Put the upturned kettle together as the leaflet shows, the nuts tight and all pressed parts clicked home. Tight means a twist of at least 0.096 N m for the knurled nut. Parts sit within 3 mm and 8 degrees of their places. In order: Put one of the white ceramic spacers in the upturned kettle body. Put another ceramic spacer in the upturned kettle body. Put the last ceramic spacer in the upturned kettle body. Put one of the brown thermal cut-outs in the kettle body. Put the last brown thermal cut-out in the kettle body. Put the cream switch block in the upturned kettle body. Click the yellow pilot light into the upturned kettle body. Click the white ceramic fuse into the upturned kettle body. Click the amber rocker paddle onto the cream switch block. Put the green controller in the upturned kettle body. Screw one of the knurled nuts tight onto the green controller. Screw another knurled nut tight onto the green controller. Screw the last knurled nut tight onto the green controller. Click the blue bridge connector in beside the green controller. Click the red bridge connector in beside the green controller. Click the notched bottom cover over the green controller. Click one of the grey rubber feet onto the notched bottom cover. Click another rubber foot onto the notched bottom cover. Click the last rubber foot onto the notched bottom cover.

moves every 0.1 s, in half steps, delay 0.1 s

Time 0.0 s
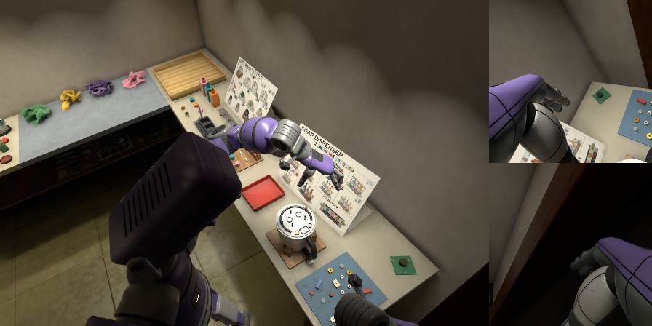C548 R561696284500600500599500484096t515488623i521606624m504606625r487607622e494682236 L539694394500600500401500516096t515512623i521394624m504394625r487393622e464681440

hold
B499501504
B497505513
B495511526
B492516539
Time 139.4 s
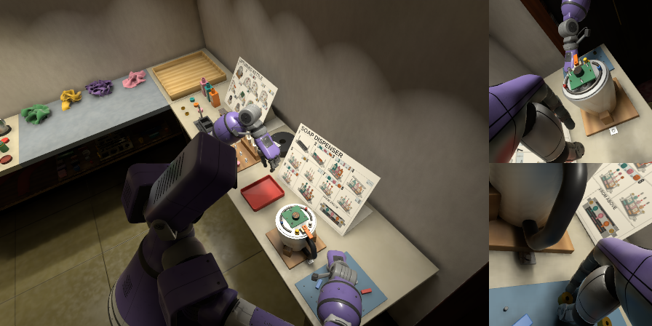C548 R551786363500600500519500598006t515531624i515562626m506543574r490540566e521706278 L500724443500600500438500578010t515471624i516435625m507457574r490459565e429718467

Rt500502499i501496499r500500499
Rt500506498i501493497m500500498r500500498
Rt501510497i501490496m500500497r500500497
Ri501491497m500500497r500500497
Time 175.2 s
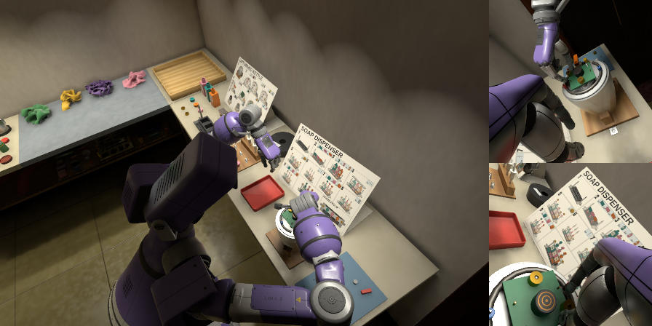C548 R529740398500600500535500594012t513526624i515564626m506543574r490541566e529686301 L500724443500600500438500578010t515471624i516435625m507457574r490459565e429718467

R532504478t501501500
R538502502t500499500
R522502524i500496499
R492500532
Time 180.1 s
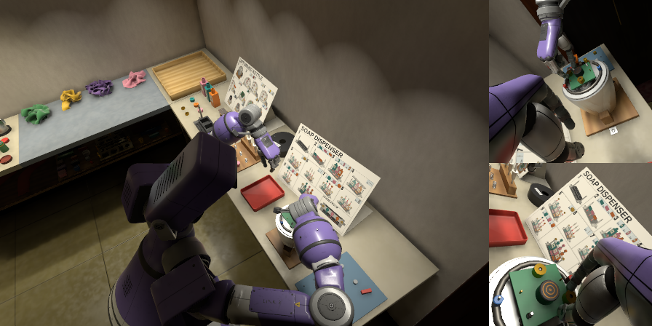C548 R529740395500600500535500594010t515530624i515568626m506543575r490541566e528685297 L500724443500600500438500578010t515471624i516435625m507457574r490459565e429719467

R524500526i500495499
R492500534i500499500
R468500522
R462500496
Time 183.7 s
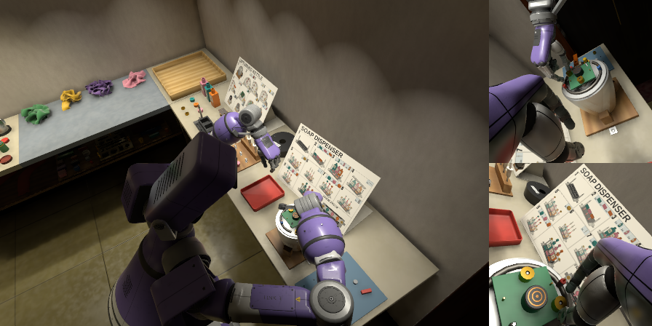C548 R532740399500600500535500594013t511525625i516564626m506543574r490541566e529685301 L500724443500600500438500579010t515471624i516435625m507457574r490459565e429719467

R472502474t506506499
R508500470
R532500478t500501500
R538502502
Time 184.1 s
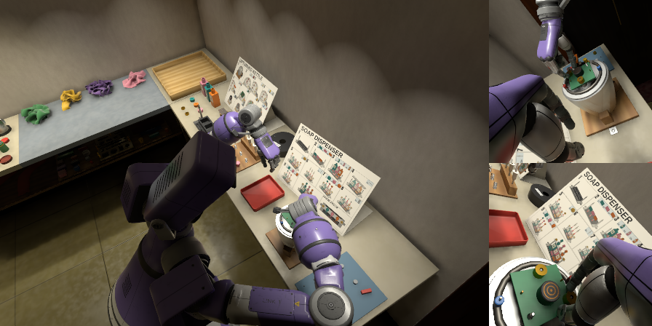C548 R529740395500600501535499594010t516530624i516567626m506543574r490541566e528685297 L500724443500600500438500578010t515471624i516435625m507457574r490459565e428718467

R524502526
R492500534
R468498522
R462498496
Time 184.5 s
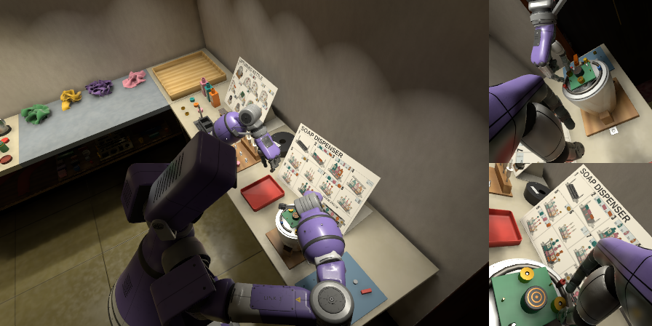C548 R532740399500600500535500594013t510525625i516564626m506543574r490541566e529685301 L500724443500600500438500578010t515471624i516435625m507457574r490459565e428718467

R474500474t507506499e496496474
R508500468e494496468
R532500478t501501500e496500480
R538498504e500496502
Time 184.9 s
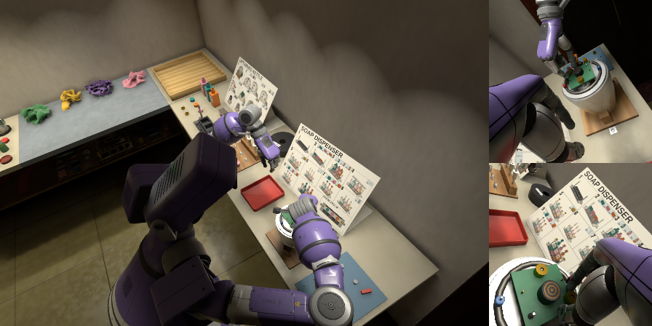C548 R529740395500600501535499594010t516530624i515568626m506543574r490541566e528685297 L500724443500600500438500578010t515471624i516435625m507457574r490459565e429719467

R524502526
R492500534
R468504522
R462500496
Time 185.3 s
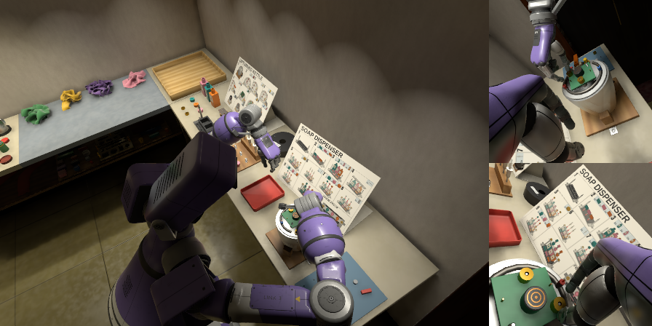C548 R532740399500600500535500594012t510526625i516564626m506543574r490541566e529684301 L500724443500600500438500578010t515471624i516435625m507457574r490459565e429718467

R472502474
R506500468t504505499
R532500478t501501500
R538500504
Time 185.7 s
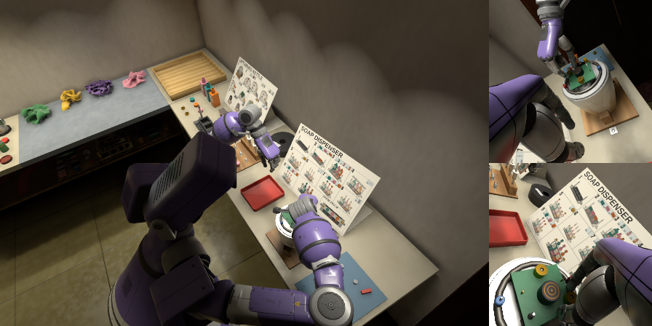C548 R529740395500600501535499594010t516530624i516568626m506543574r490541566e528685297 L500724443500600500438500578010t515471624i516435625m507457574r490459565e428718467

R524502526t499499500
R492500532
R470500522e504494522
R476498502e500492502
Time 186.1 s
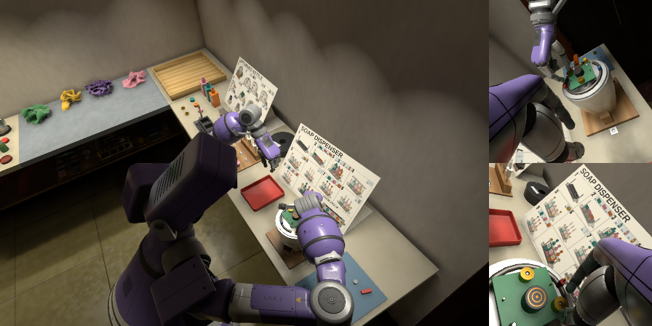C548 R532740399500600500535500594013t510525625i516564626m506543574r490541566e529685301 L500724443500600500438500578010t515471624i516435625m507457574r490459565e429718467

R494500486t507507500e496494484
R506498484t505507499e496496484
Rt503506499e498498492
Rt501502499
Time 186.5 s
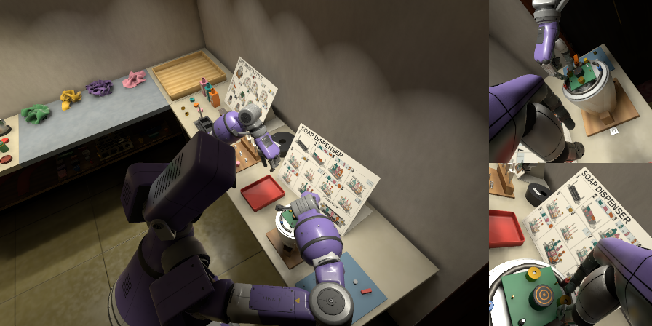C548 R530740397500600500535500594008t516530625i516564626m506543574r490541566e528684299 L500724443500600500438500578010t515471624i516435625m507457574r490459565e428718467

Rt500501500
hold
R500500500500492500500t499501500
R502500500500480500500
